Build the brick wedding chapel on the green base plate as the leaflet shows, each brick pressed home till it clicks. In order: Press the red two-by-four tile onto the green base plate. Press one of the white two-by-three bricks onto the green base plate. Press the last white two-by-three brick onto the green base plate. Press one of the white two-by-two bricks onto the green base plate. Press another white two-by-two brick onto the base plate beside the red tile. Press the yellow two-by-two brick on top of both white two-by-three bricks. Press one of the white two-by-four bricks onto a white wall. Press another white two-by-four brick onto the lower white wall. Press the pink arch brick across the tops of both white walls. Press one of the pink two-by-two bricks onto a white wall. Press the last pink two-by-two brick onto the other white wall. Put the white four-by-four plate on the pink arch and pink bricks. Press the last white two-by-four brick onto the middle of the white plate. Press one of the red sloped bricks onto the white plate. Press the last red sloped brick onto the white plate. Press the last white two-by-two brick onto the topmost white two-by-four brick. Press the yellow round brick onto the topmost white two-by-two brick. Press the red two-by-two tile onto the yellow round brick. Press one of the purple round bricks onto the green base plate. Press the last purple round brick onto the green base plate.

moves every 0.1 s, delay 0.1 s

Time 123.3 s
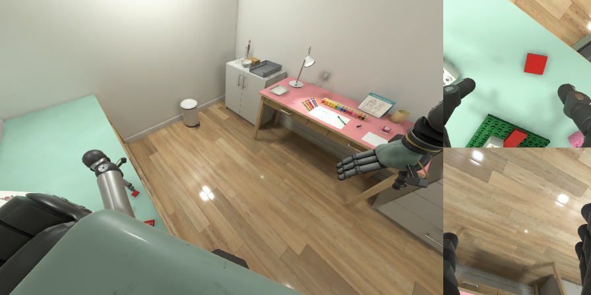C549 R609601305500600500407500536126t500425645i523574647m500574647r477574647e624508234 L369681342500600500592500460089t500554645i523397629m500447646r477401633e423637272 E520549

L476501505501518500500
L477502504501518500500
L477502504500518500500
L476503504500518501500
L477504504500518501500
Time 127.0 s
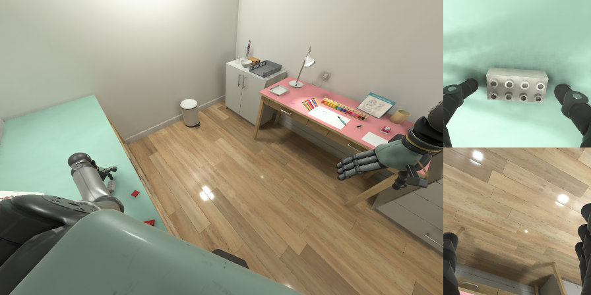C549 R609601305500600500407500536126t500425645i523574647m500574647r477574647e624508234 L340695351500600500531500405079t500549645i523397629m500452646r477401633e405625289 E520549

L501499499t500494500m500512500
Lt500496500m500505500
Lt500495500m500505500
Lt500501500m500502500
Lt500491499i500503503m500516497r500498498
Lt500481497i500505504m500531492r500501501
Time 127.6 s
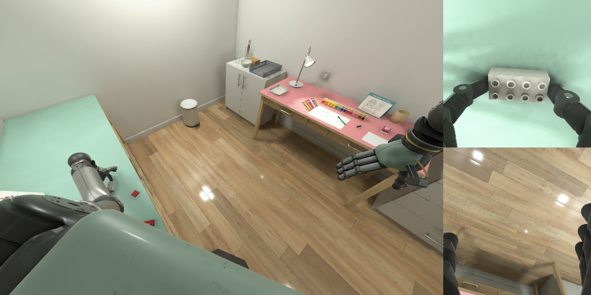C549 R609601305500600500407500536126t500425645i523574647m500574647r477574647e624508234 L340695351500600500531500405061t500542645i523397629m500463646r477401633e405624290 E520549

Lt500473494i500506505m500539487r500504503
L500498499i500506505r500505504
L500494499t500471493i500506505m500538486r500506504
L501488499i500507505r500506504
L501481499i500507505r500505503
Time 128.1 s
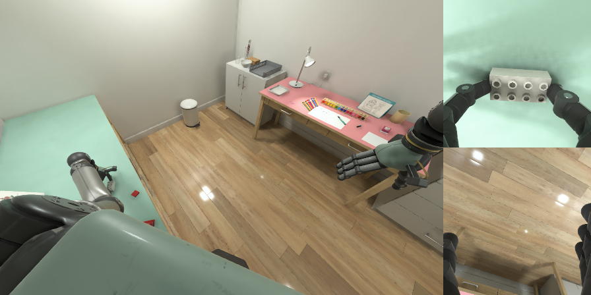C549 R609601305500600500407500536126t500425645i523574647m500574647r477574647e624508234 L340694351500600500531500405057t500541645i523406636m500466646r477408638e405624290 E520549

L500478499t500472494i500507504m500538487r500506504
L500485499t500473494i500507504m500537487r500506504
Li500507504r500505503
Li500507504r500502501
hold
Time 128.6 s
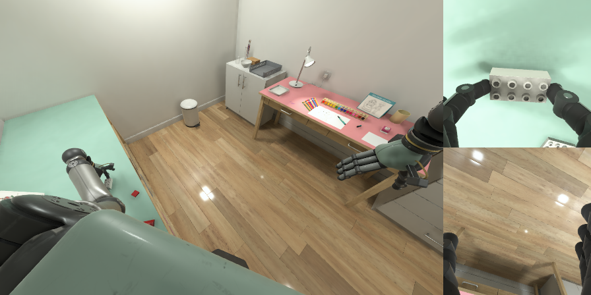C549 R609601305500600500407500536126t500425645i523574647m500574647r477574647e624508234 L340687351500600500531500405057t500541645i523416642m500466646r477416643e405625289 E520549

L500498498500499500500i500504502r500501500
L500495494500495500500
L501493490500490500500i500502501r500502501
L501491486500486500500i500502501r500503501
L501490483500483500500
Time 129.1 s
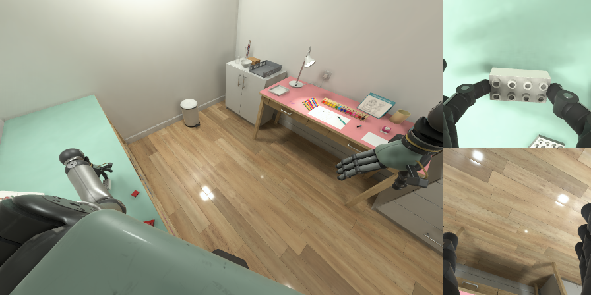C549 R609601305500600500407500536126t500425645i523574647m500574647r477574647e624508234 L340685348500600500541500409057t500541645i523421645m500466646r477418643e406626288 E520549

L501489484500482500500
L502489484500482500500m500537488r500503501
L501489483500482500500
L501488483500482500500
L501488483500482500500
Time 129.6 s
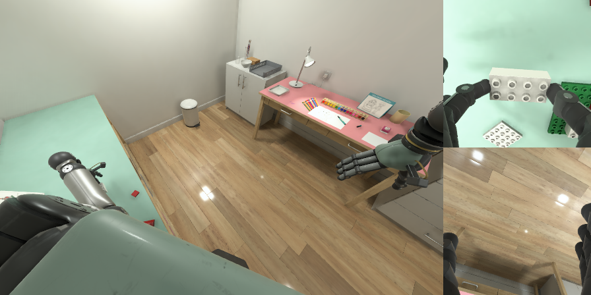C549 R609601305500600500407500536126t500425645i523574647m500574647r477574647e624508234 L340680339500600500569500428057t500540645i523422645m500466646r477422645e409629283 E520549

L500488483499481500500
L501489484499481500500
L501489484500483500500
L501489483500482500500m500539486
L501489483500482500500
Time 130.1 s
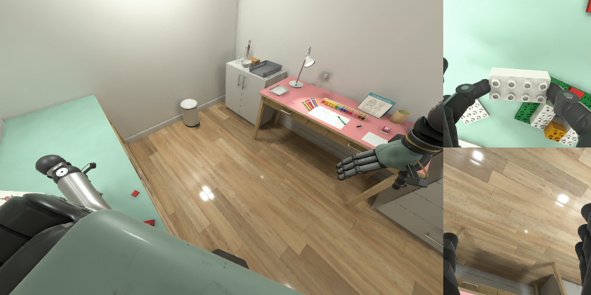C549 R609601305500600500407500536126t500425645i523574647m500574647r477574647e624508234 L340674331500600500590500456057t500540645i523422645m500465646r477422645e410632278 E520549

L500490482500482500500t500472493m500540485
L500491482500482499500
L501492482499482499500
L501492482499482500500
L501494481500482500500
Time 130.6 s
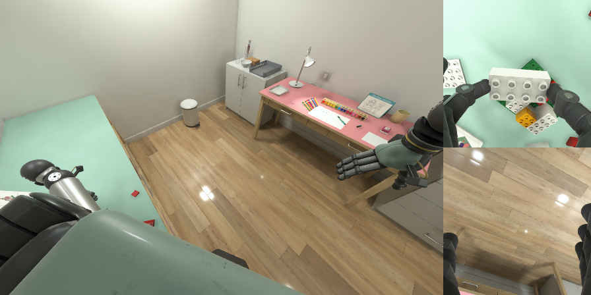C549 R609601305500600500407500536126t500425645i523574647m500574647r477574647e624508235 L340669321501600500599499489057t500540645i523422645m500465646r477422645e410633271 E520549

L501495480500482500500
L500497480500483500500
L500498480500482500500
L501501480500482500500
L501503481500482500500
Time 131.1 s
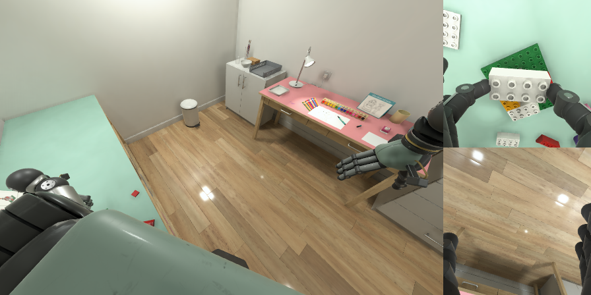C549 R609601305500600500407500536126t500425645i523574647m500574647r477574647e624508235 L340668311500600501597500524057t500540645i523422645m500465646r477422645e410634264 E520549

L501505481500482500500
L501507482499482500500
L501510482499482499500
L500510485500483500500
L500509487500485500500
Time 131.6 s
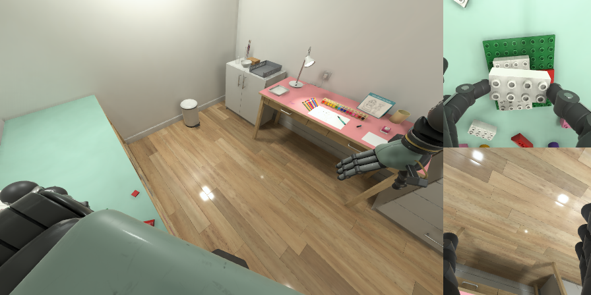C549 R609601305500600500407500536126t500425645i523574647m500574647r477574647e624508235 L340672302501600500583499555057t500540645i523422645m500465646r477422645e412635258 E520549

L500508490500488500500
L500504495
hold
L500499499500500500500
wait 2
L500505499500500501500
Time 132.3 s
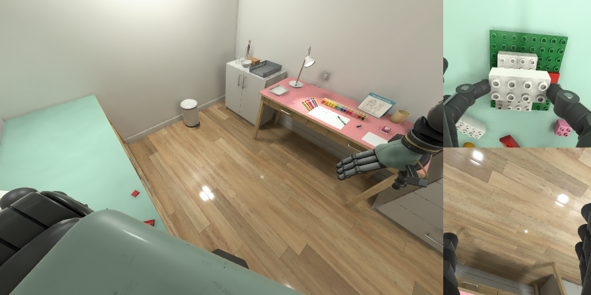C549 R609601305500600500407500536126t500425645i523574647m500574647r477574647e624508235 L340675299501600500575499566057t500540645i523422645m500465646r477422645e413636256 E520549

L500511498
L501513498500501501500
L501512498
L500507499
L500502499
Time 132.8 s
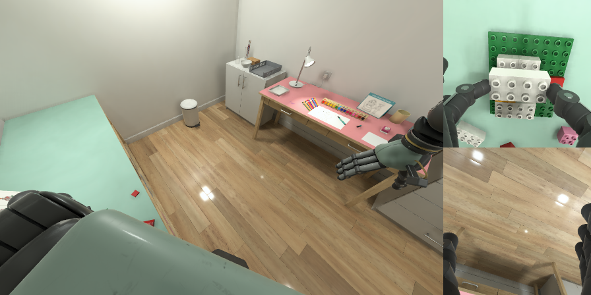C549 R609601305500600500407500536126t500425645i523574647m500574647r477574647e624508235 L340680298499600500575501566057t500540645i523422645m500465646r477422645e416637257 E520549

hold
hold
hold
L500501499501500500500
L499504499
L499511499
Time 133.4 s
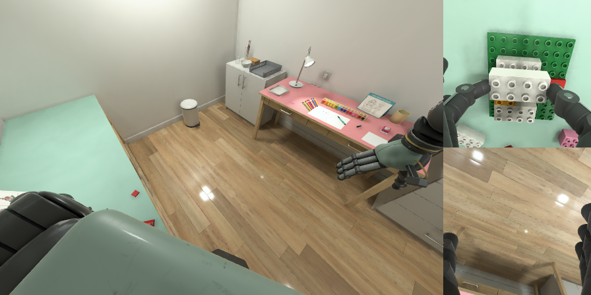C549 R609601305500600500407500536126t500425645i523574647m500574647r477574647e624508235 L340681298499600501575500566057t500540645i523422645m500465646r477422645e416637258 E520549

L500516499
L501515499
L501510499
hold
hold
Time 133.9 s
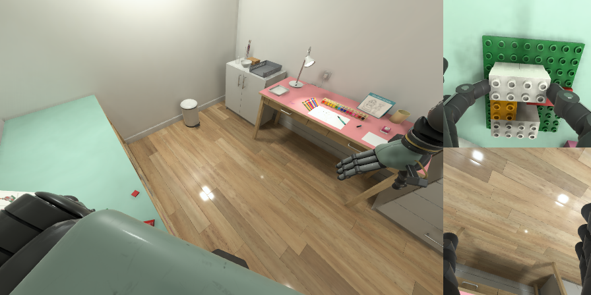C549 R609601305500600500407500536126t500425645i523574647m500574647r477574647e624508235 L340688298499600501575500566057t500540645i523422645m500465646r477422645e419637260 E520549

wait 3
L501500498
hold
L501500498
hold
hold
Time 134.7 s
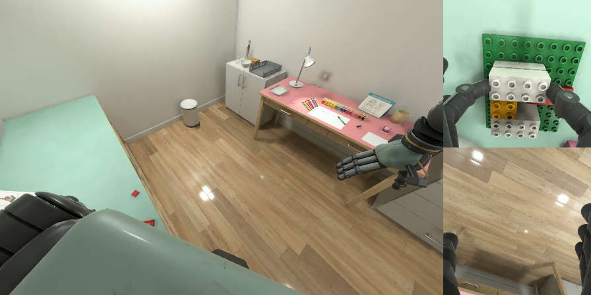C549 R609601305500600500407500536126t500425645i523574647m500574647r477574647e624508235 L341688298499600501575500566057t500540645i523422645m500465646r477422645e419638260 E520549

hold
hold
L500500499
L500501499
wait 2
L500504500
L501508500501499500500
L502511500
L502514501
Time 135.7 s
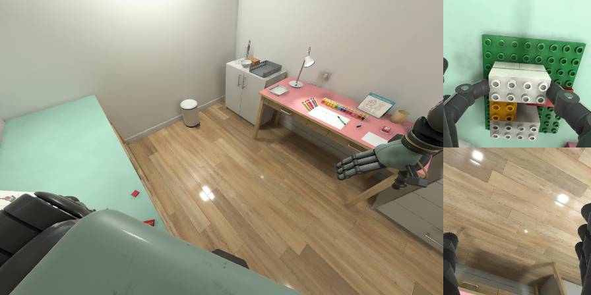C549 R609601305500600500407500536126t500425645i523574647m500574647r477574647e623508235 L340689298498600502575500566057t500540645i523422645m500465646r477422645e419638261 E520549

L502517501
L502518502500500498500
L502517501
hold
L501506500
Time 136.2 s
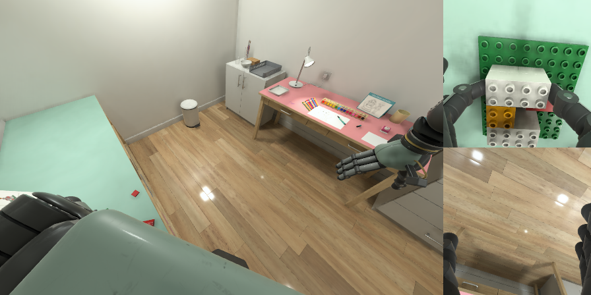C549 R609602306500600500407500536126t500425645i523574647m500574647r477574647e623508236 L340691299499600502575499566057t500538644i523422645m500464645r477422645e420638263 E520549

L501501499499500499500
L500499499499500500500
L499497498
L499497498
hold
